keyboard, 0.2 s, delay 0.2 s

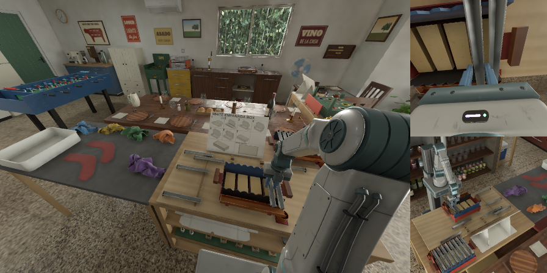R 320 587 398, -1 100 -5, 97 0 -23, 27. Base. Camera 726, 0 59 81, 100 0 0

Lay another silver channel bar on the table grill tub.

> d8 r19 w8 e3
